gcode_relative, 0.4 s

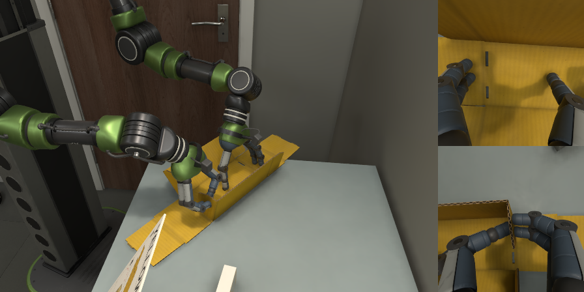R 547 -76 871, 46 -9 -88, -28 -96 -5, 0, tips 0 -5 127, 12 9 130, -12 9 132. L 561 94 840, 25 -6 -97, -34 -94 -3, 113, tips 0 66 146, 12 -65 147, -12 -64 147. Base. Camera 818 -578 1476, -35 72 -61, 90 43 -1

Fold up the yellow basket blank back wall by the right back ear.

T1 G91 G1 X-4.4 Y1.2 Z-3.5 A0.1 B-0.6 C-0.2 S0.0
T1 M100 (thumb) 0.0 0.0 1.8
T1 M100 (middle) 0.0 -1.9 -2.7
T2 G91 G1 X-0.3 Y0.1 Z0.2 A0.0 B0.0 C0.0 S98.2
